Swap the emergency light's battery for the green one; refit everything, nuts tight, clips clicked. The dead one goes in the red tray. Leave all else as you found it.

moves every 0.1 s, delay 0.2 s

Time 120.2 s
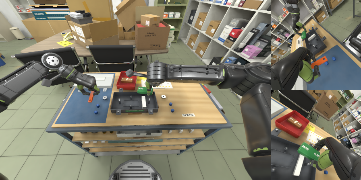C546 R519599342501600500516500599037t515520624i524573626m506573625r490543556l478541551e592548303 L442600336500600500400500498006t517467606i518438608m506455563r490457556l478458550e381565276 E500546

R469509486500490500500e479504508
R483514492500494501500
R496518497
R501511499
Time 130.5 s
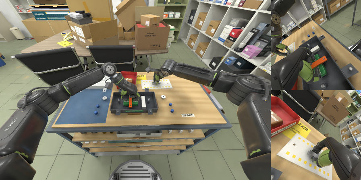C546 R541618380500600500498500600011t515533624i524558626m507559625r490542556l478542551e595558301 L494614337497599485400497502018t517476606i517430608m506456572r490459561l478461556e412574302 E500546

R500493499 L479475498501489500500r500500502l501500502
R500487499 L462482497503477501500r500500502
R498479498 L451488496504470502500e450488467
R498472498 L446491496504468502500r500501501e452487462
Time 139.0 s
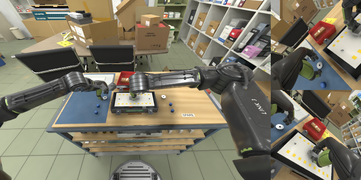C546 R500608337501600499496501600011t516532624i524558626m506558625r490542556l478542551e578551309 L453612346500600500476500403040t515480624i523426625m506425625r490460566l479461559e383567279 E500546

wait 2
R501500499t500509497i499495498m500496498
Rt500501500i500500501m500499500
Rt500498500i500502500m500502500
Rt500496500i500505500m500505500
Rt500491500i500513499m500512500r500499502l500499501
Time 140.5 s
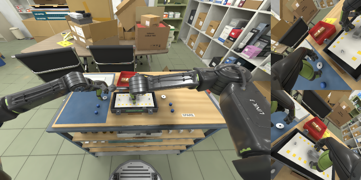C546 R500609337501600499496501600047t515516624i523581624m506574625r490540562l478539556e578552309 L453612346500600500476500403042t515482624i523425625m506425625r490460566l479461560e383567279 E500546

R520482503500481500500m500499500r500500502
R532489506500470500500e553494478
R539496508500464501500r500500501l500500501
R540499508500463501500
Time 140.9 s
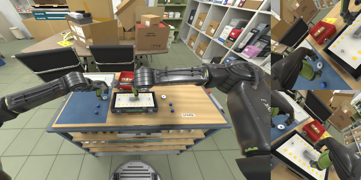C546 R504602338502600499483501599042t515518624i523576625m506576626r490540565l479539558e585549307 L453612346500600500476500403042t515482624i523425625m506425625r490460566l479461560e384567279 E500546

R537500507500465501500e541499471
R534499507500467500500
R533499508501468500500
R531501507501469501500
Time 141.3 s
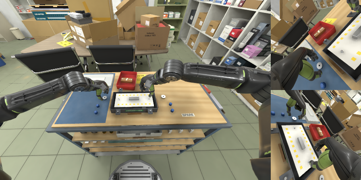C546 R520601341501600499436501577042t515518624i523575625m506575626r490540566l478539559e606548294 L453612346500600500476500403042t515482624i523425625m506425625r490460566l479461560e383567279 E500546

R532500507500468501500
R535500507500465500500
R534503506501466500500
R527512505500472501500
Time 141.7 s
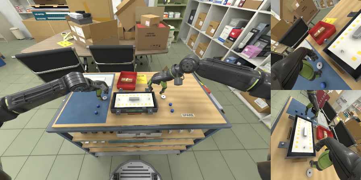C546 R534602345500600500408500540042t515518624i523575625m506575626r490540566l478539559e613552288 L453612346500600500476500403042t515482624i523425625m506425625r490460566l479461560e383567279 E500546

R518521503500480500500
R509524501
R502521499
R500513499500499500500
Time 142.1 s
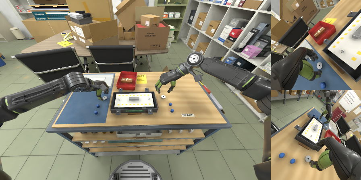C546 R546607347499600499400499500042t515518624i523575625m506575626r490540566l478539559e612558289 L453612346500600500476500403042t515482624i523425625m506425625r490460566l479461560e383567279 E500546

R500505499
hold
hold
hold
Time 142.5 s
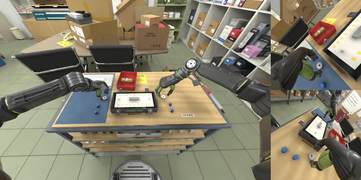C546 R546613347499600499400499497042t515518624i523575625m506575626r490540566l478539559e611561289 L453612346500600500476500403042t515482624i523425625m506425625r490460566l479461560e383567279 E500546

R500499499
hold
R499499499
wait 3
R501504499 L500505499
R501509498501500499500 L501510499
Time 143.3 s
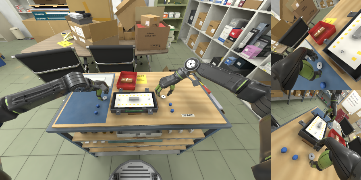C546 R546613347499600499400499497042t515518624i523575625m506575626r490540566l478539559e611561289 L453612346500600500476500403042t515482624i523425625m506425625r490460566l479461560e383567279 E500546

R501512498 L501513500
R502510498 L500511500
R501505499 L500506499
R500501499
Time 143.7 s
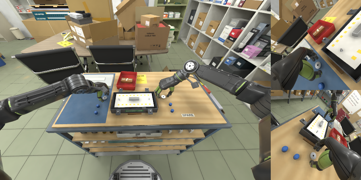C546 R546617347500600500400500497042t515518624i523575625m506575626r490540566l478539559e611563289 L453616346500600500476500403042t515482624i523425625m506425625r490460566l479461560e383569279 E500546

hold
Rt500505500i500496500m500494500 Lt500495500i500504500m500504500
hold
Rt500505500i500496500m500494500 Li500504500m500504500
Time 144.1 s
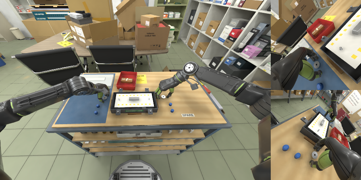C546 R547618347500600500400500497042t515518624i523575625m506575626r490540566l478539559e611563289 L453618346500600500476500403042t515481624i523425625m506425625r490460566l479461560e383570279 E500546

Rt500504500i500496500m500494499 Lt500497500i500504500m500504500
Rt500504500i500496500m500494500 Lt500497500i500504500m500504500
Rt500504500i500496500m500495500 Lt500497500i500504500m500504500
Rt500505500i500496500m500495500 Lt500497500i500504500m500504500
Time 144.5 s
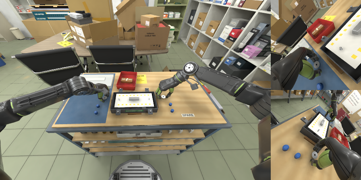C546 R547618347500600500400500497029t515524625i523570625m506566625r490540566l478539559e611563289 L453618346500600500476500403031t515476624i523431625m506430625r490460566l479461560e383570279 E500546

Rt499505500i500496500m500494500 Lt500496500i500504500m500504500
Rt499500499i500496500m500499499 Li500504500m500504500
Rt499499499i500496500m500500499 Lt500496500i500504500m501500500
Ri500496500 Lt500497500i500501500m500501500
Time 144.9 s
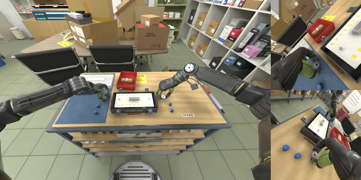C546 R547618347500600500400500497022t515527625i523565625m506562626r490540566l478539559e611563289 L453618346500600500476500403023t515473624i523435625m506435625r490460566l479461560e383570279 E500546

Rt500504500i501500500m500498500 Lt500491498i500502499m500504499r500500498l500500498
Rt501512498i500498499m500495498r500501498l500500499 Lt501485495i499506498m499508497r500500497l501500497
Rt502515497i499496499m500493498r500500497l501500497 Lt502483495i499507498
Ri499495498 Lt501483495i499509497m500510496r500500497l501499497
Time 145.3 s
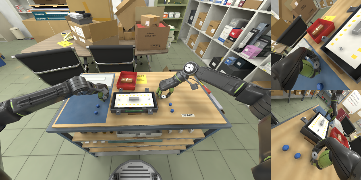C546 R547618347500600500400500497022t515525624i524563625m506562626r490540566l478539559e611563289 L453618346500600500476500403021t515471624i524436625m506435625r490460565l479461559e383570279 E500546

Rt501513497i499493498m499493497r500500497l501501497 Li499509498r500500497
Rr500500497l501501498 Ll500500498
Rm500493497l501501498 Li498508498r500500497l500500498
Rt501514496r500500497l500500498
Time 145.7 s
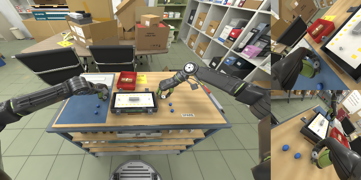C546 R547618347500600500400500497019t515528624i524563625m506561625r490540562l479540556e611563289 L453618346500600500476500403019t515470624i524438625m506436625r491460562l479460555e383570279 E500546

Rl500500498 Lt502484495r500500497l500499498
Rt501515496i499493498r500501497l500500498
Rm499493497l500501498 L500499500
Rt501515496m499492497r500501498 L499499500r499499498l500499498
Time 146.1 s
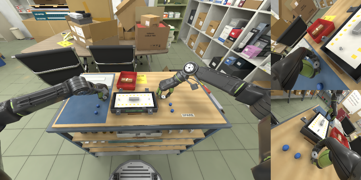C546 R547618347500600500400500497019t515528624i524563625m507561625r490540559l479540553e611563289 L453618346500600500476500403019t515471624i523438625m507436625r491460559l479460553e383570279 E500546

Ri498492498r500501499
Rt501516496l500501499
Lr500498499
Rt501517495i499492497r499501499
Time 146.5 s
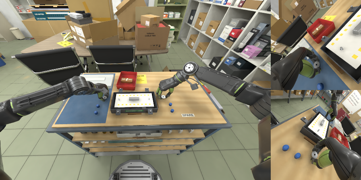C546 R547618347500600500400500497019t515528624i524563625m506561625r490541557l479541552e611563289 L453618346500600500476500403019t516471624i523438625m507436625r490459557l478459551e383570279 E500546

R501492499 L500493499
R501480499i499491497m500492497r499501499 L500481499
R499468498 L501470499
R497462497e501482501 L502463498
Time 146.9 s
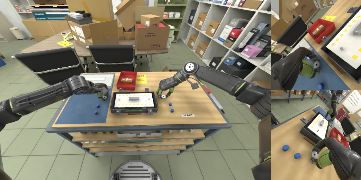C546 R547616347500600500400500497019t515528624i524563625m506561625r490542556l478542551e612563288 L453616346500600500476500403019t516471624i523437625m507436625r490458556l478458551e383569279 E500546

R492466495500493500500 L511466495
R487475493500480500500 L525473490
R482487492500469500500 L536485486
R478494490500464500500 L544493483e524498527
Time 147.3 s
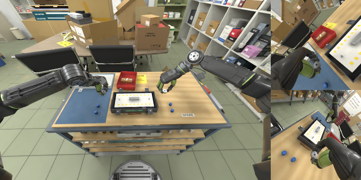C546 R545602346500600500401500490019t515528624i524563625m506561625r489543556l478542551e611557290 L456602345500600500476500403019t516471624i523438625m507436625r490458556l478458551e384565281 E500546

R476498488500462499500 L541498483
R475499487500462499500 L533498486
R474499487500462500500e459498523 L521499490
R474499488500462500500e458496520 L509499495
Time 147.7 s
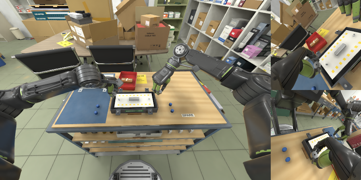C546 R535600341500600501420501440019t515528624i524563625m506561625r489543556l478542551e599557299 L473599338500600500476500403019t516471624i523438625m507436625r490458556l478458551e393564291 E500546

R476499489500465500500e461495516
R480499490500471499500e466495512
R487499493500479499500e476494507
R494499496500489500500e487494504
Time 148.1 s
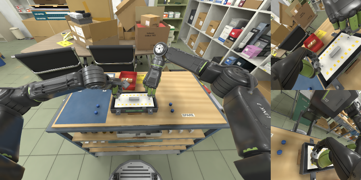C546 R525600337500600500462500408019t515528624i524563625m506561625r489543556l478542551e583555307 L477599336500600500476500403019t516471624i523437625m507436625r490458556l478458551e398564295 E500546

R499499498500496500500e495495500
Re497497501
hold
hold
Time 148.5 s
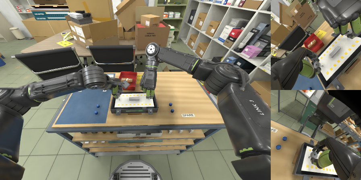C546 R522600336501600500477500403019t515528624i524563625m506561625r489543556l478542551e576553309 L477599336500600500476500403019t516471624i523437625m507436625r490458556l478458551e397565295 E500546

R500504499 L501503498
R500509499500500501500 L502508498
R501510499 L503510498
R501509500 L503509498500499500500
R501506500 L503506499
